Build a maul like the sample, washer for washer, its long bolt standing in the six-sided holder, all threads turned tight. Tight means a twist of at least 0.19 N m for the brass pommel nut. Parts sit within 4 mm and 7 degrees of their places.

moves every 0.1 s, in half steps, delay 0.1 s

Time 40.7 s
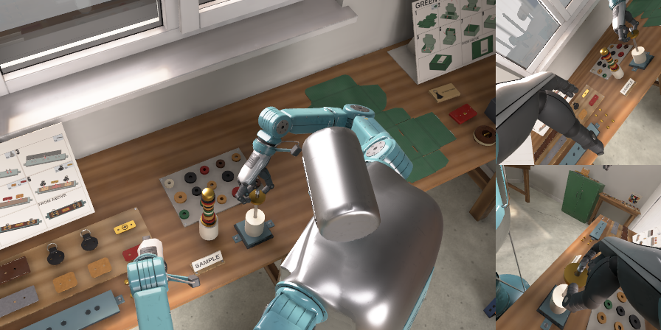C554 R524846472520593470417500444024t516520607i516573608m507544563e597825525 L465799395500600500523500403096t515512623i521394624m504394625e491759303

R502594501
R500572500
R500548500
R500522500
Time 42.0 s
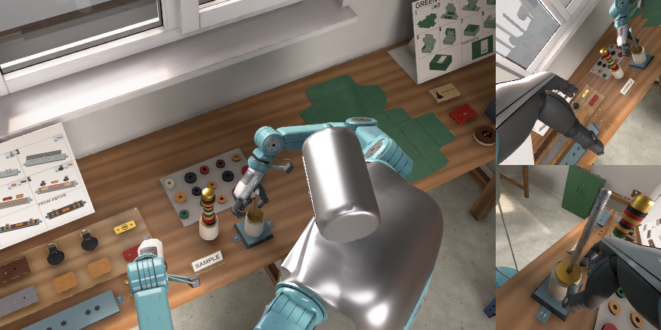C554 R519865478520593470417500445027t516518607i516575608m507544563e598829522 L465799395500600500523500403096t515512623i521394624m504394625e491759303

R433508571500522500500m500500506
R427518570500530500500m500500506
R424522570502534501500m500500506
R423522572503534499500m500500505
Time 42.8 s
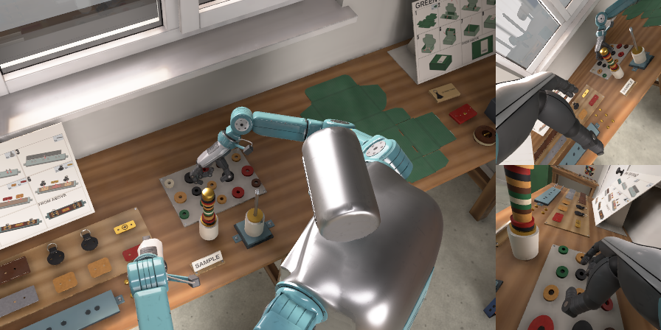C554 R487873508506593464401501486033t515514609i515580609m507544574e578829518 L465799395500600500523500403096t515512623i521394624m504394625e491759303

R429526564502532501500
R440532554502528501500
R461534535502520501500
R482532517
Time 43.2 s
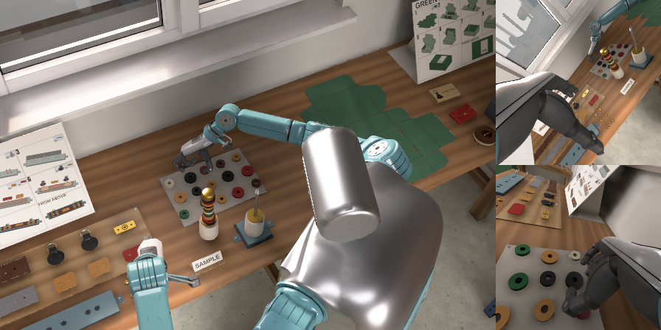C554 R475879519499593463400501505033t515514609i515580609m507544574e567827514 L465799395500600500523500403096t515512623i521394624m504394625e491759303

R494520506
hold
Rm500500501
hold
R500502500t501503498i501497499
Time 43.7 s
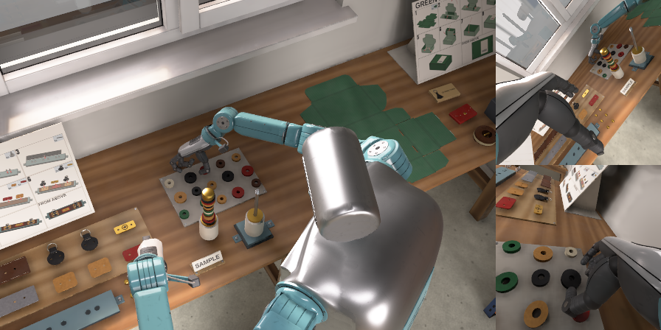C554 R474881519498593464400500506033t515514609i515580609m507544574e566828513 L465799395500600500523500403096t515512623i521394624m504394625e491759303

R500512496t500502500i500498500m500500499
R499522490t500505499i500495499m500500498
R500526493t500501500i499500500m499500500
R501524498t500503499i500498499m500500499
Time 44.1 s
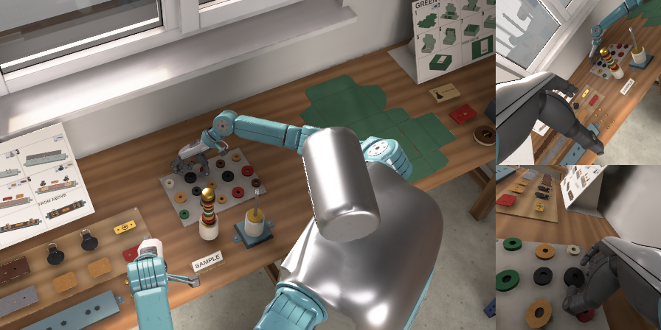C554 R474885518498593464400500506028t516517608i516576608m506544573e565829512 L465799395500600500523500403096t515512623i521394624m504394625e491759303

R500514500t500500499i500501499m500500501
Ri500500499
Rt500499499
R500502500
Rt500503500i500497500
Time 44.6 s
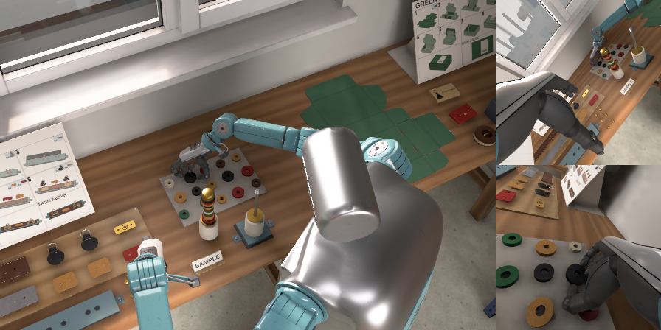C554 R474887518498593464400500506028t516517606i516577607m506544574e564829511 L465799395500600500523500403096t515512623i521394624m504394625e491759303

Rt501505500i501495500
hold
Ri501495500
Rt500502500i500495500
Ri500495500
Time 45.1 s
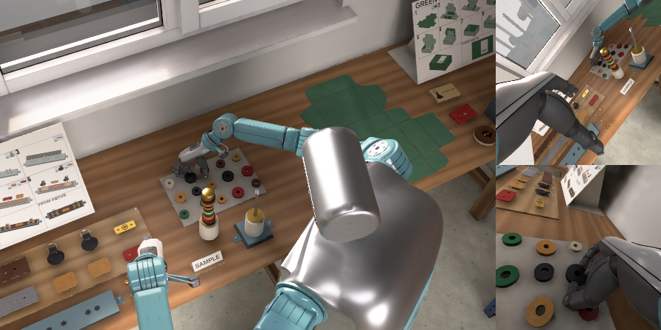C554 R474887518498593464400500506021t517522606i517571608m506544574e564829511 L465799395500600500523500403096t515512623i521394624m504394625e491759303

Rt499499500i500499500
Rt499501499i500498499m500500498
Rt500504499i501496498m500500497
Rm500500497
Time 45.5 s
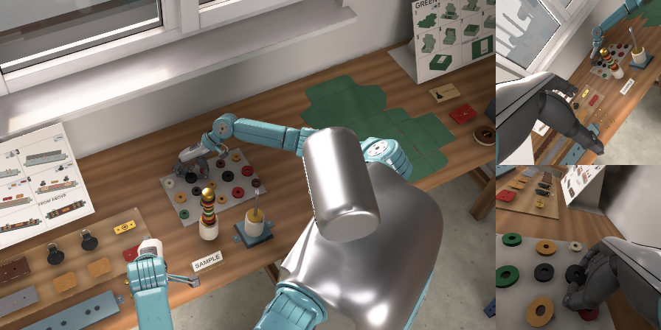C554 R474887518498593464400500506020t517521606i517569608m506544573e564829511 L465799395500600500523500403096t515512623i521394624m504394625e491759303

R500498500t501506499i501494498m500500497
R501482498m500500497
R503464495500498500500m500500497e517490518
R517444485500492500500t500504499i501495499m500500497
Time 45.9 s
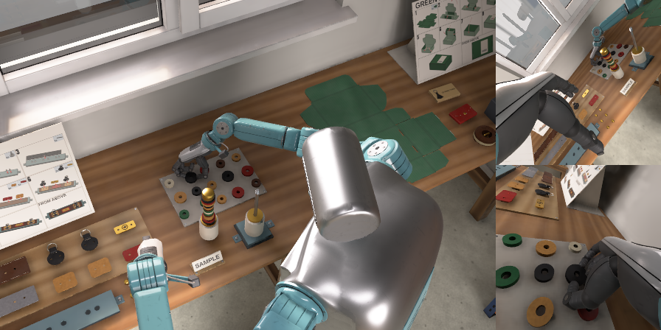C554 R474884518498593464400500506019t517522607i517569607m506544569e566828513 L465799395500600500523500403096t515512623i521394624m504394625e491759303

R534430472500484500500t500503499i501496499m500500497
R548426457500476500500i501495499m500500497
R556428450500470500500t500504498m500500497
R560430446498468499500t500505498i501494498
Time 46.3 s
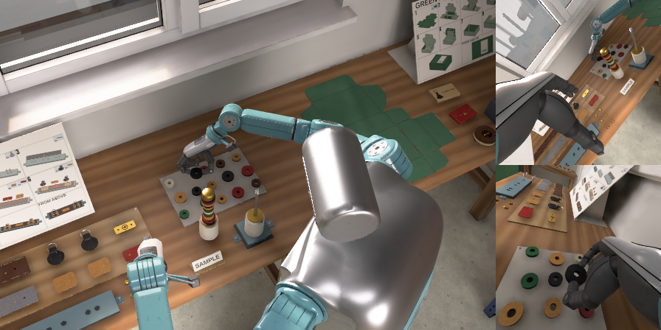C554 R482870511502594465400500493019t517523607i517569608m506544566e576827519 L465799395500600500523500403096t515512623i521394624m504394625e491759303

R560430446498468499500i501493497m500501498
R560432446498468499500
R560432446498468499500
R560430446498468499500
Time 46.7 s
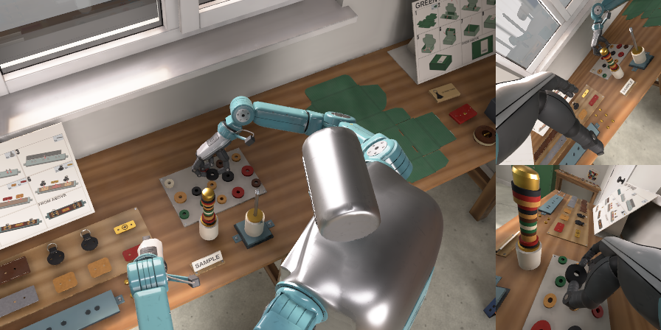C554 R493857501509594466404500474019t517523607i517569608m506545563e582825523 L465799395500600500523500403096t515512623i521394624m504394625e491759303

R560430446498468499500
R560430446498468499500
R560430446498468499500
R557434448498472499500
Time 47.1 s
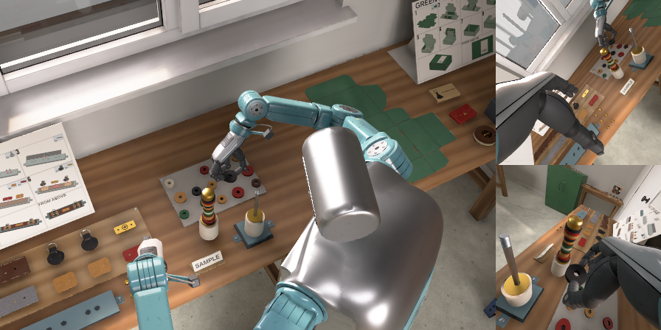C554 R508841489518594470413500450019t517523607i517569608m506545563e586820527 L465799395500600500523500403096t515512623i521394624m504394625e491759303

R550440451498476499500e500478512
R536456461498484499500
R524472473
R511486486
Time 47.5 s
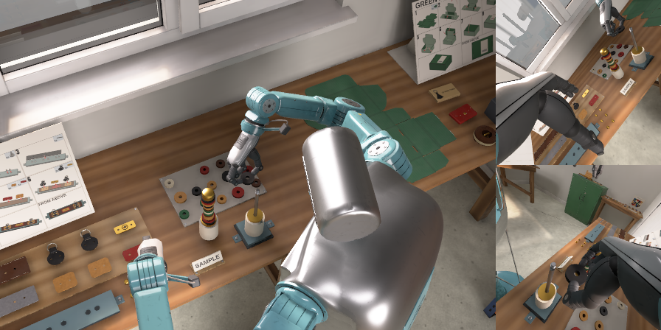C554 R518831479522594472421501438019t517523607i517569608m506545563e586817528 L465799395500600500523500403096t515512623i521394624m504394625e491758303

Rt499503499i500495498m500500499
Rt499501499i500496499m500500501
Rm500500502
R501500498m500499503
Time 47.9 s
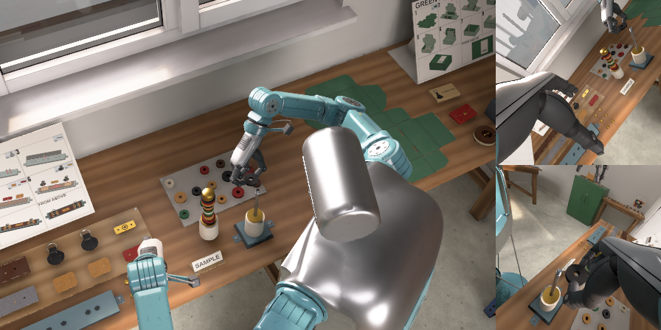C554 R519829478522593472421500438020t517523607i517570608m506545563e586817528 L465799395500600500523500403096t515512623i521394624m504394625e491758303

R510502488
R521504475
R523508472
R519510474
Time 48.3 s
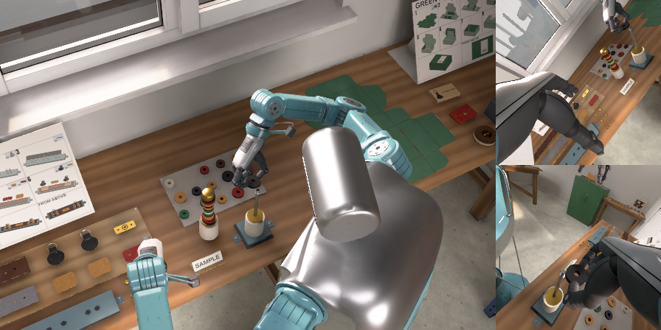C554 R522830475522593472421500438019t517523606i517570608m506544566e588817528 L465799395500600500523500403096t515512623i521394624m504394625e491758303

R512514484
R504522493
R500538500
R499556502
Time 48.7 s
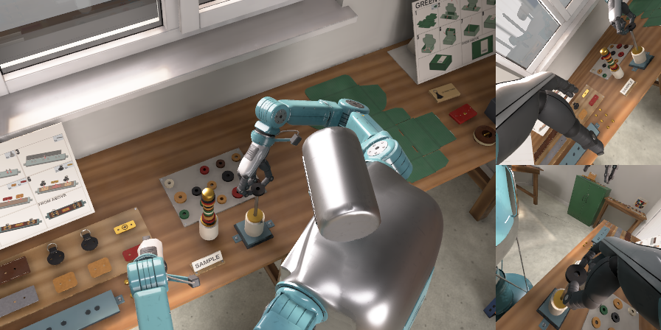C554 R524834472522593472421500438019t517523606i517570608m506544566e591820527 L465799395500600500523500403096t515512623i521394624m504394625e491758303

R500578500
R500594500
R502596501
R502588501m500500501
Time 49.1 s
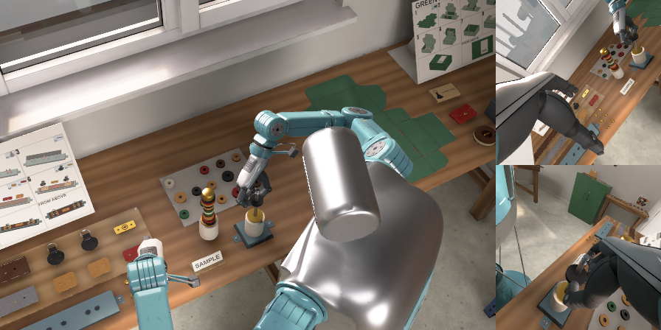C554 R524851472523593472421501438019t517523606i517570608m506544566e596826524 L465799395500600500523500403096t515512623i521394624m504394625e491759303

R500566500t500502499i501495498
R500544500i501496499
R500520500
R500506500
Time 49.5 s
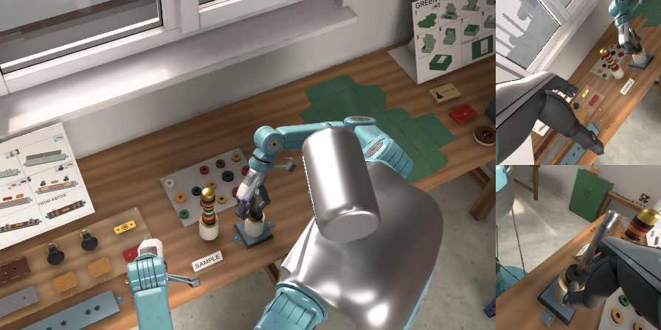C554 R524863472523593472421500438019t517523606i517570608m506544567e598829522 L465799395500600500523500403096t515512623i521394624m504394625e491759303

hold
hold
R499500502t500501500i500498499
R495500504t500499500i500499500
R488498516i500501500
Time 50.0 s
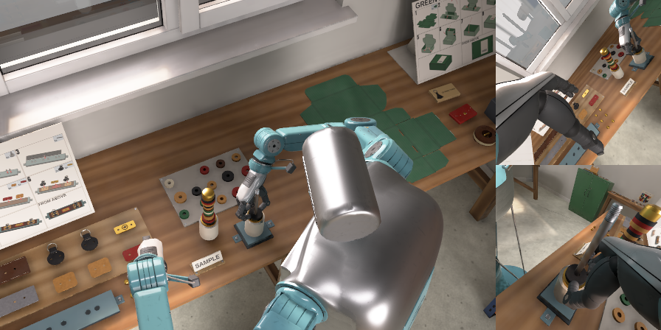C554 R523864473523593472421500438020t517523607i517570608m506544567e598829522 L465799395500600500523500403096t515512623i521394624m504394625e491758303

R479496529t500498500i500502500
R470500554500502500500t499498500i500503500
R467506574500506500500t499495500i499506499m500500503
R481516590500510500500m500500505
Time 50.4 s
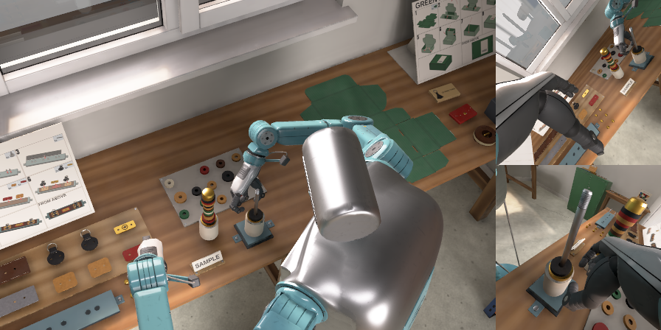C554 R518864483522593471420500440024t517520607i517573608m506544567e595828523 L465799395500600500523500403096t515512623i521394624m504394625e491758303

R497524598500512500500m500500506
R504530602502514501500
R505532600502516501500m500500503
R505532600500516500500
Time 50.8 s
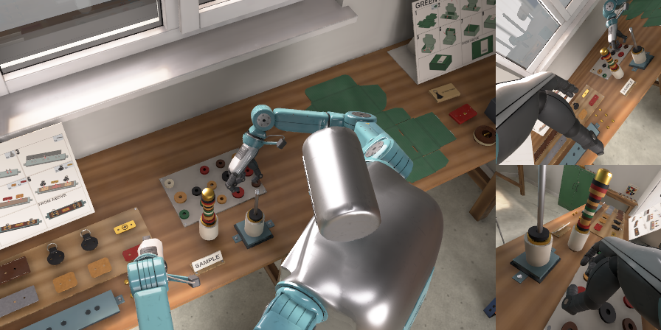C554 R517869501519593470415500447028t516517607i516576607m506544573e597826524 L466799395500600500523500403096t515512623i521394624m504394625e491759303

R506532599500516500500
R505534596502516501500
R505540586503514499500
R504548553
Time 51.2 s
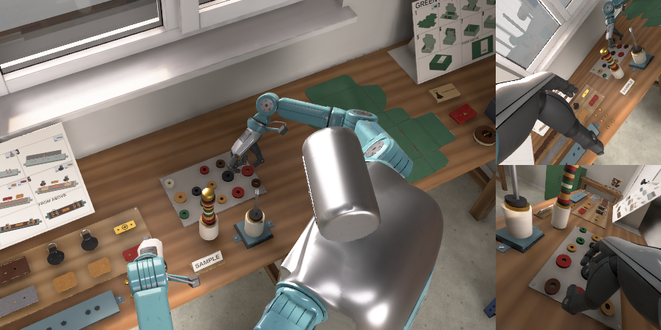C554 R518877524515593467409500458028t516517607i516576607m506544574e596825525 L466799395500600500523500403096t515512623i521394624m504394625e491759303

R503552518
R503544499
R501530498
R500516500
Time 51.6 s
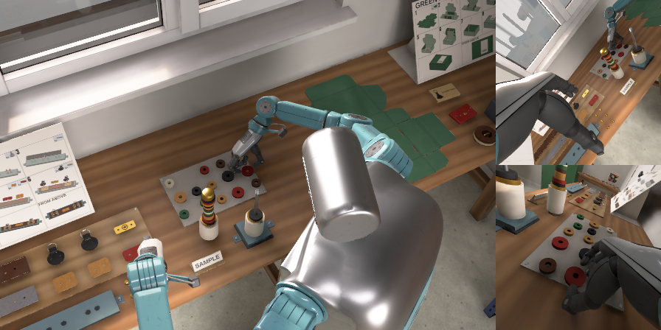C554 R519886526515593468409500459028t516517607i516576607m506544574e594828523 L465799395500600500523500403096t515512623i521394624m504394625e491759303

hold
hold
Rt500503500i500498501
Rt500505500i500496501
Ri500495501
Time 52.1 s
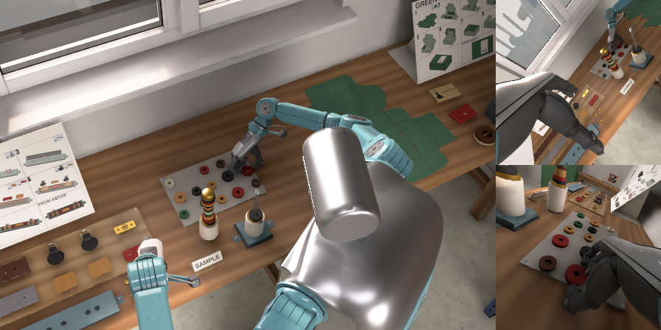C554 R519887526515594468409500459025t516519607i516575608m506544574e594828522 L465799395500600500523500403096t515512623i521394624m504394625e491759303

Rt501504500i501495500
Ri501495500
Rt500497500i501495500
Rt500499499i500499499
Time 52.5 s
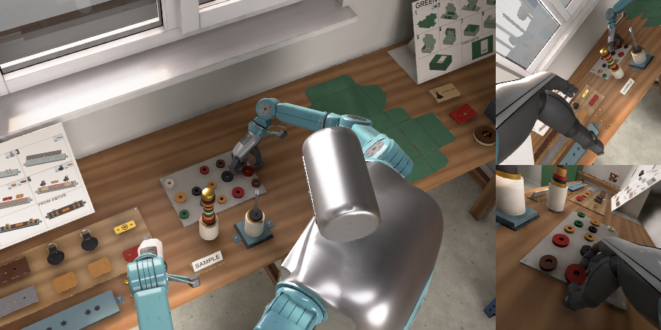C554 R519887526515593468409500459021t517521607i517570608m506544574e594828522 L465799395500600500523500403096t515512623i521394624m504394625e491759303

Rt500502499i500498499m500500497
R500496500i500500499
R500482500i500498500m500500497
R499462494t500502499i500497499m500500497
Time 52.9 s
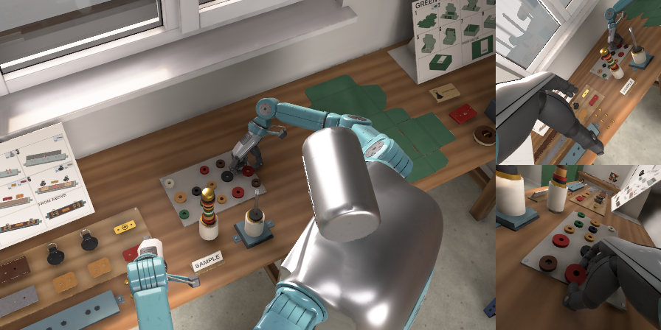C554 R519886526515593468409501459021t517521606i517570607m506544572e594828522 L465799395500600500523500403096t515512623i521394624m504394625e491758303

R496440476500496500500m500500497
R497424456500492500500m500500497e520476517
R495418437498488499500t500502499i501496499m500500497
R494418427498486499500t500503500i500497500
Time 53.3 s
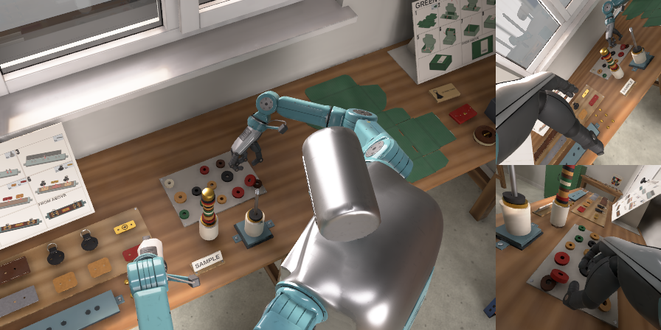C554 R518871518517594469411501454017t517523605i517567607m506544568e598823526 L465799395500600500523500403096t515512623i521394624m504394625e491758303

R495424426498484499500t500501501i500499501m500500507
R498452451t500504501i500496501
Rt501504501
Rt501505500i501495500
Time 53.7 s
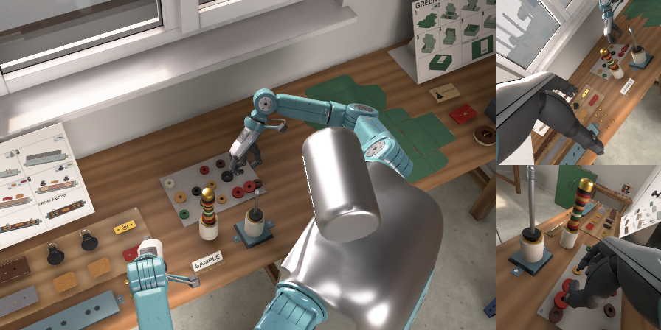C554 R518860508519593470415501448013t517526606i518564608m506543573e597822527 L465799395500600500523500403096t515512623i521394624m504394625e491758303

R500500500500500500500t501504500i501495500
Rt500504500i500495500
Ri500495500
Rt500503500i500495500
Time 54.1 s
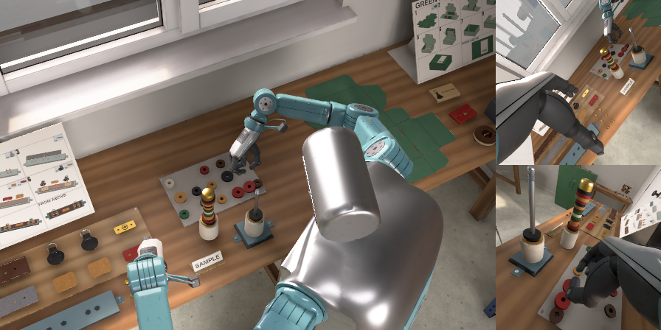C554 R518860508520593470415501448004t518532607i518557608m506544574e597822527 L465799395500600500523500403096t515512623i521394624m504394625e491758303

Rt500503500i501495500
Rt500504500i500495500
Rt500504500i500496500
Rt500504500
